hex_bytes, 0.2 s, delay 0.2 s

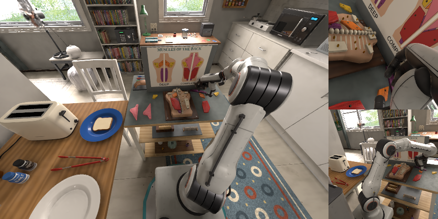R 296 553 657, -1 100 3, -68 -3 73, 29, tips 24 31 155, 23 101 157, 9 62 105, -14 57 94, -31 56 84. Base. Camera 1392, 0 75 66, 100 0 0

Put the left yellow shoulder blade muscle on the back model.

64777E84277C86F9ACC92800800800800800800800800800800800800800800800800800800
